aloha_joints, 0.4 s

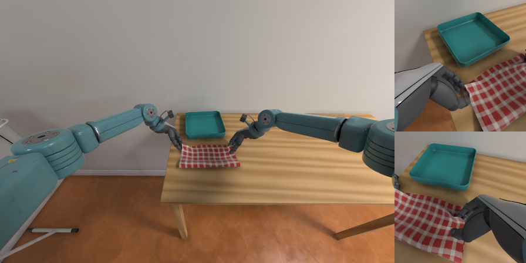R joints 93 34 -108 69 110 -46 46, 587 -154 30, -41 52 -75, 86 -5 -51, 24, tips 16 28 124, 21 66 125, 4 69 126. L joints 83 20 -87 51 97 -59 38, 611 87 30, -46 -47 -75, -86 5 50, 25, tips 15 -28 124, 21 -66 125, 4 -69 126. Torso joints 251. Base. Head 0 43. Camera 174 0 530, 73 0 -68, 0 -100 0
[1.451, 0.349, -1.514, 0.896, 1.697, -1.023, 0.671, 0.26, 0.015, -0.028, 0.124, 0.021, -0.066, 0.125, 0.004, -0.069, 0.126, 1.628, 0.595, -1.892, 1.196, 1.916, -0.800, 0.798, 0.25, 0.016, 0.028, 0.124, 0.021, 0.066, 0.125, 0.004, 0.069, 0.126, 0.251, 0.000, 0.000, 0.000, 0.001, 0.752]

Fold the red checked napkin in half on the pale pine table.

[1.470, 0.459, -1.537, 1.117, 1.582, -0.903, 0.804, 0.24, 0.015, -0.028, 0.124, 0.021, -0.066, 0.125, 0.004, -0.066, 0.125, 1.678, 0.662, -1.926, 1.336, 1.784, -0.677, 0.888, 0.24, 0.016, 0.028, 0.124, 0.021, 0.065, 0.125, 0.004, 0.067, 0.126, 0.251, 0.000, 0.000, 0.000, 0.002, 0.752]
